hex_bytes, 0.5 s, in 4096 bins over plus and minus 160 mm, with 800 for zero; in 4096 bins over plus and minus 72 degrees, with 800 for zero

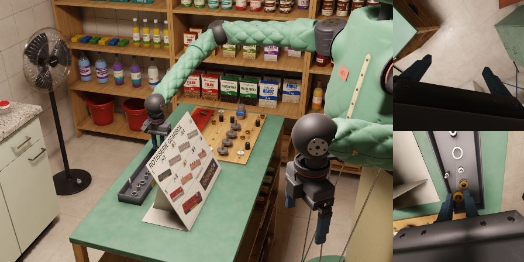R -192 1035 1655, 1 100 0, -95 1 31, 23. L 215 649 730, 0 100 0, 33 0 -94, 110. Base. Camera 1135, -1 50 86, 100 3 0

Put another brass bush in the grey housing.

B648A68FC7FD7FD801FFF7F681180C800800800000800800800
